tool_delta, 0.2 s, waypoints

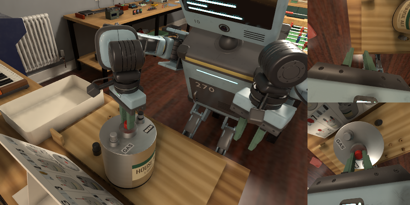R -57 398 424, -1 100 0, -63 0 78, 22. L 249 356 330, 0 100 0, -63 1 77, 30. Base. Camera 1432, 3 61 80, 100 -5 0

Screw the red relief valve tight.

R500500501501500561478 L500500500 B500500500
